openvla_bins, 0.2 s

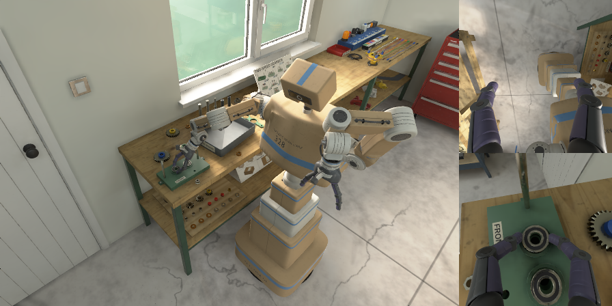R -289 83 1574, -58 77 28, -46 -59 66, 41, tips 0 -29 146, 0 29 146. L 320 147 1021, 0 75 66, -69 -48 54, 126, tips 0 75 146, 0 -74 147. Base. Camera 1151, 0 -75 -66

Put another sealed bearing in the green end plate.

128 128 128 128 129 127 91 128 122 129 128 135 129 128 128 128 128 128 128 255 128 128 128 128 128 128 128 128 128
